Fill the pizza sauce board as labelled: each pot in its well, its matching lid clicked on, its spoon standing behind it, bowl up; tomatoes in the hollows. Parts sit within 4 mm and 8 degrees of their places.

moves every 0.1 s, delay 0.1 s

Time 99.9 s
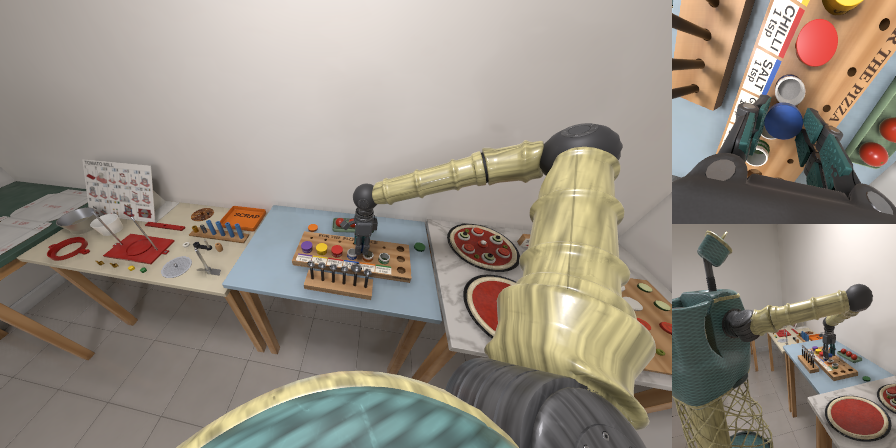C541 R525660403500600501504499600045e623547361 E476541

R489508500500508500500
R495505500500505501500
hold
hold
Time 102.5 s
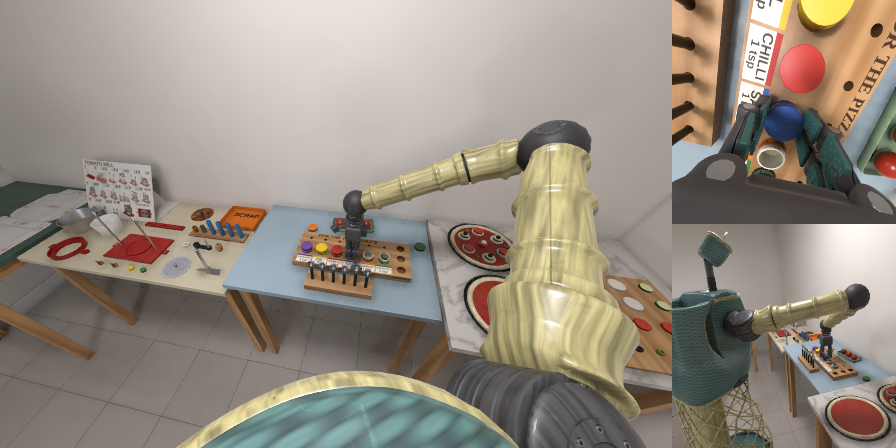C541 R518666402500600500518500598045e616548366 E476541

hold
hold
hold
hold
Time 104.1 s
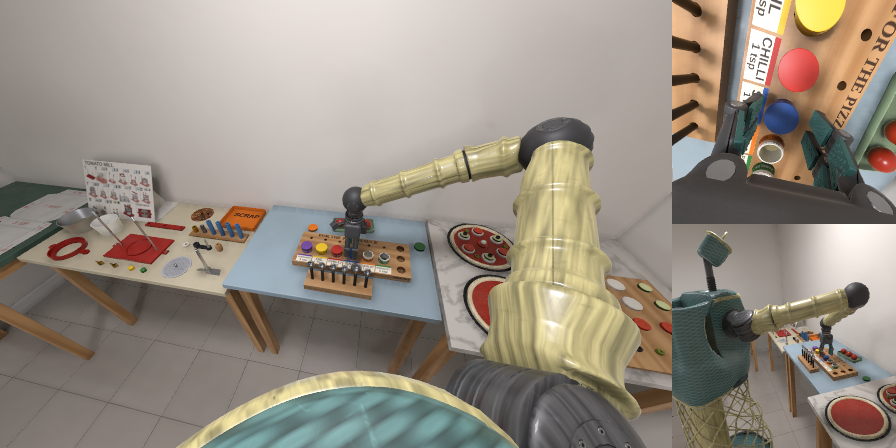C541 R517662404500600500518500598062e616547366 E476541

R473493530e469496516
R467500536e461500520
R466504537e459504520
R467506536e459507519
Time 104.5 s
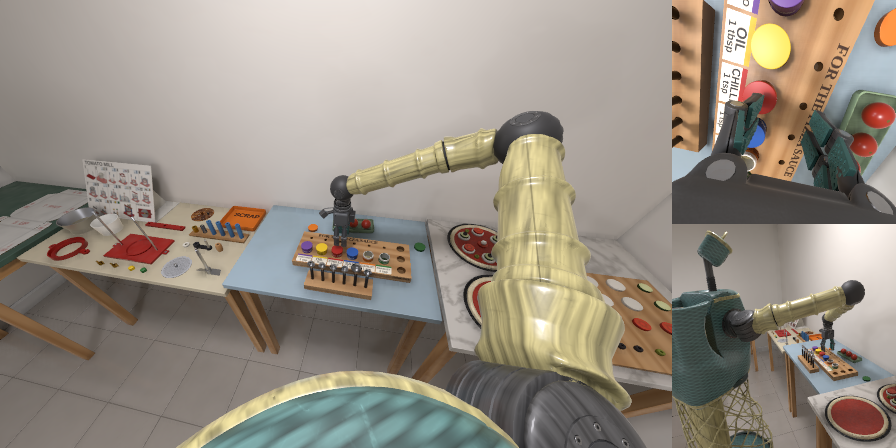C541 R506660417500600500518500598062e605545371 E476541

R467506537501500500500e459507517
R466506538e458510516
R466507538e458514515
R466507537e458514513
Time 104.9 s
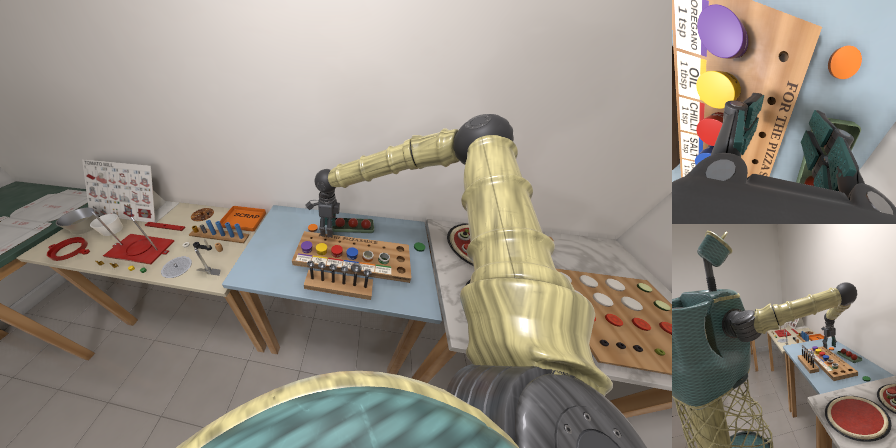C541 R493662431501600500518500598062e586548379 E476541

R467507537e457516512
R469510535e459518510
R472515531e462520508
R481518521e472520506
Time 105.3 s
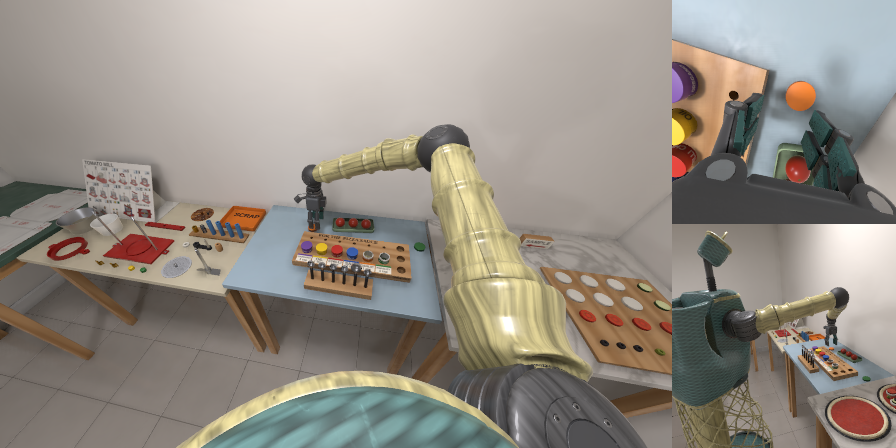C541 R478667448500600499518500598062e568556384 E476541

R491517511
R498510504
R500502501
hold
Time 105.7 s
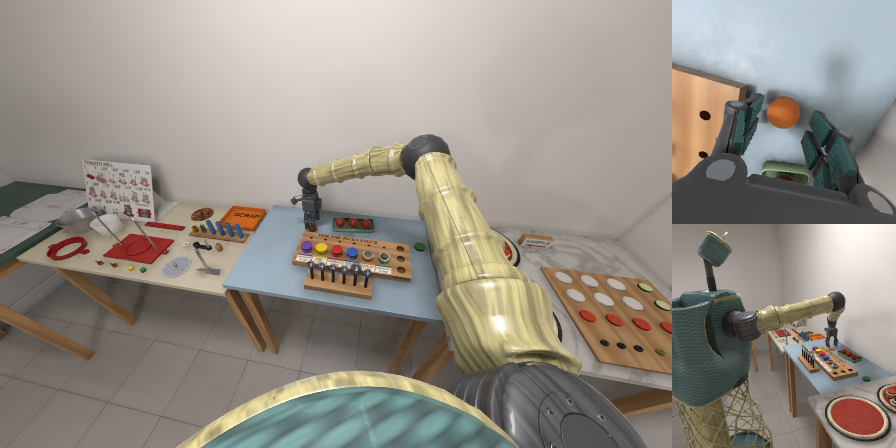C541 R473672453500600500518500598062e559562386 E476541

hold
R499506499
R499512499
R499514499
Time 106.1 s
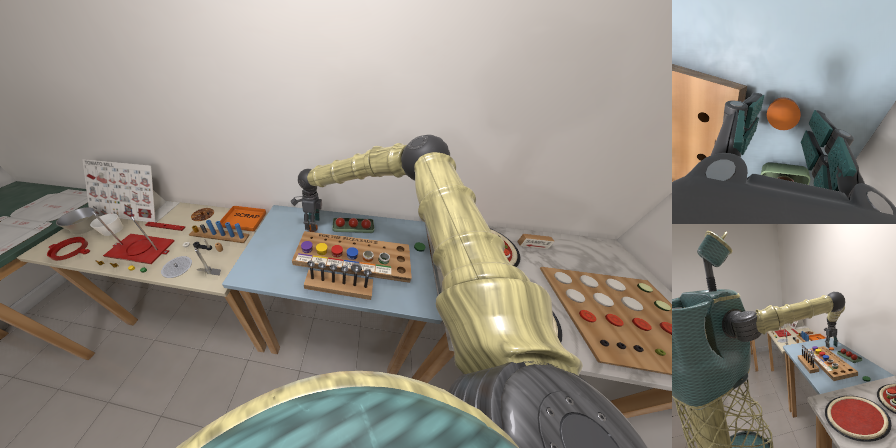C541 R473674453500600500518500598062e559562386 E476541

R499512499
R500508499
R500503500
hold
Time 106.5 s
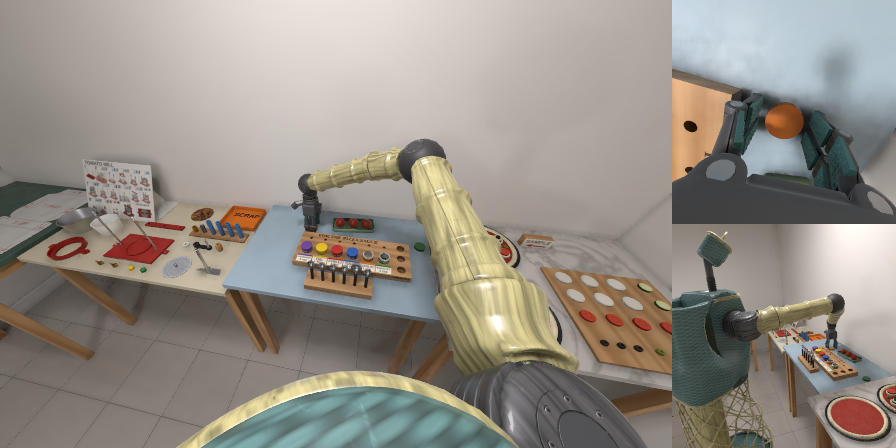C541 R474678453500600500518500598062e558565386 E476541

hold
R500500499500500500472
hold
hold
hold
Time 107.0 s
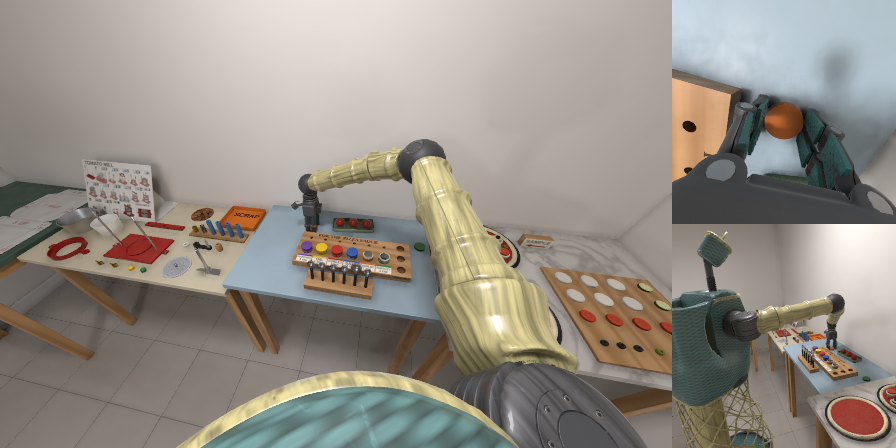C541 R474678452500600500518500598046e558565387 E476541

hold
hold
R500489499
R503478496e509488499
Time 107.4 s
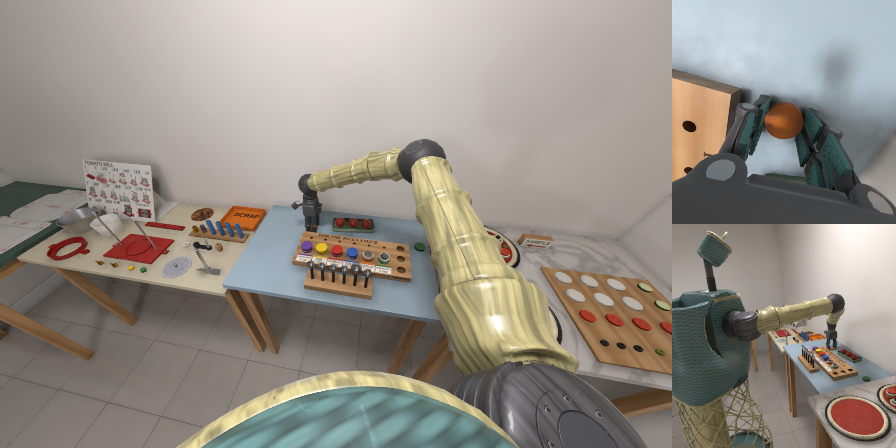C541 R474678452500600500518500598045e558565386 E476541

R512469488e524480496
R523469479
R532473473
R537481468e547479488
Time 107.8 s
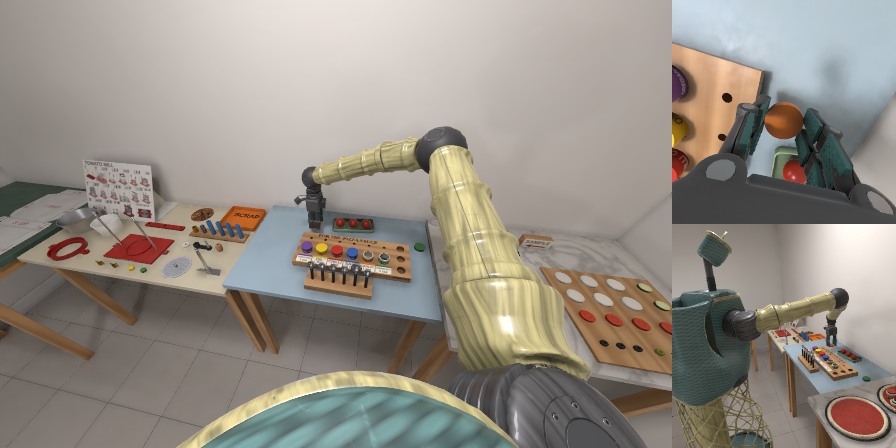C541 R480666446500600501518499598045e567557385 E476541

R539489466e549485486
R540493465e548489485
R541496464e546491484
R541498464e546493482
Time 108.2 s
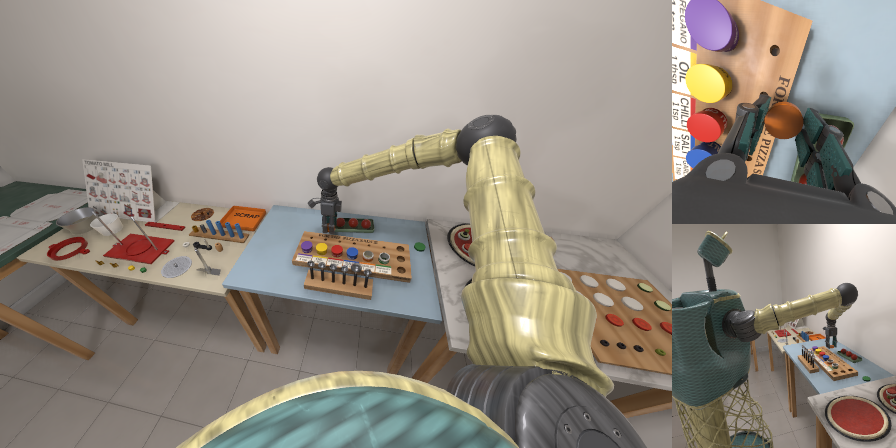C541 R497661432500600501518499598045e588549379 E476541

R541499464e547496480
R541498464e547498478
R541498464e546499476
R541499464e547503474
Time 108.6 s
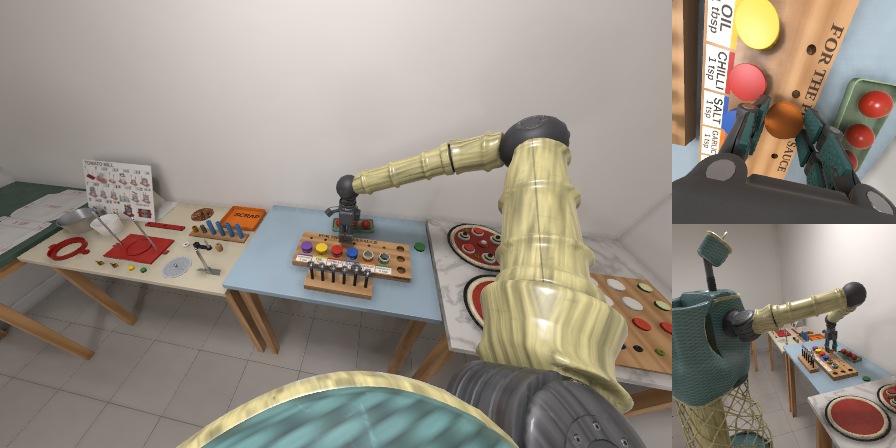C541 R515661417500600501518499598045e608547370 E476541

R540500465
R537501467
R528505475
R517509484
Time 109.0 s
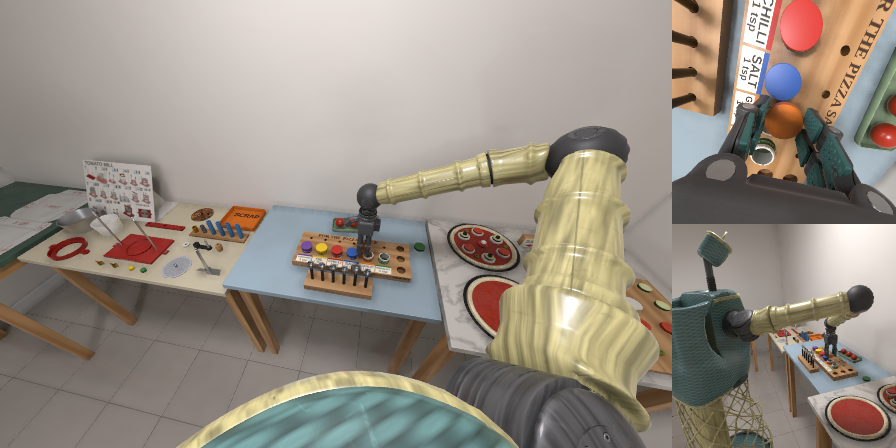C541 R529660404500600501518499598045e627548359 E476541

R507507493
R502503498
hold
hold
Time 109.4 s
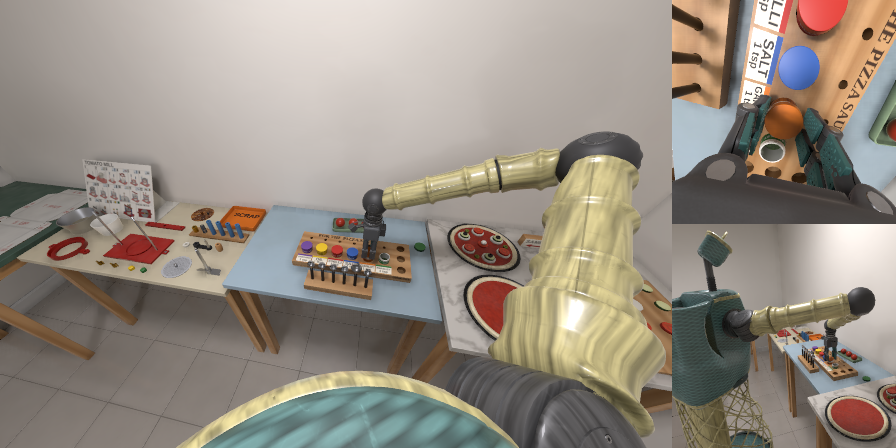C541 R534663400500600500518500598045e632550355 E476541

R500503500
R500507500e501506501
R500509499
R500509499
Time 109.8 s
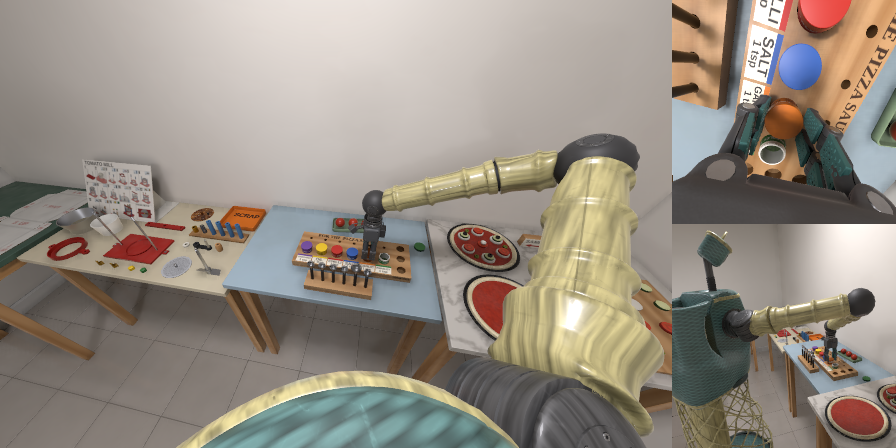C541 R534664400500600500518500598045e632551356 E476541

R500508500
R500508500
R500511500
R500514500
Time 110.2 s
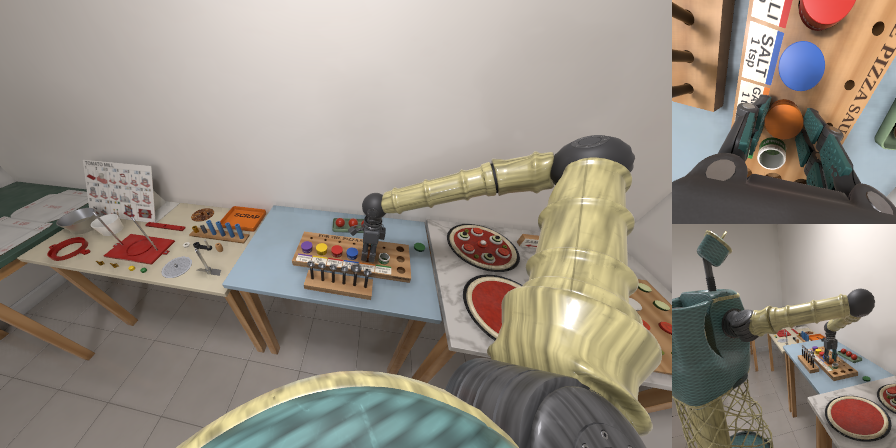C541 R534667400500600501518499598045e631552357 E476541

R500515500
hold
R500504500
R500496500
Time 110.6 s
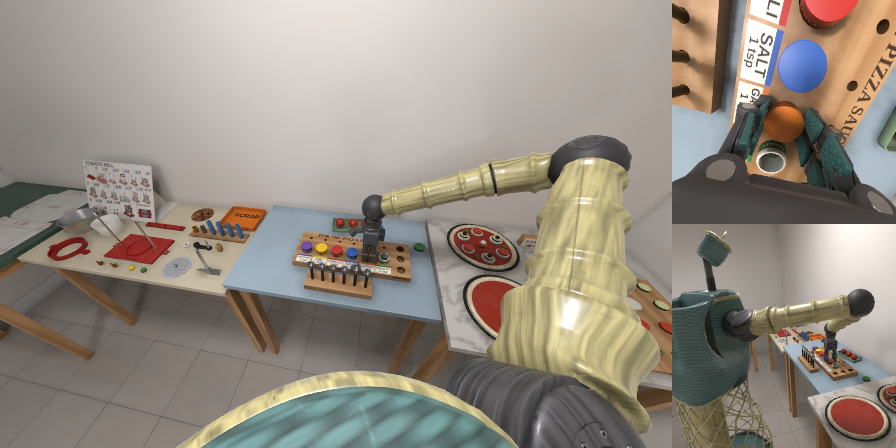C541 R534669400500600501518499598046e630552358 E476541

R500490499
R500486499
R499490499
hold
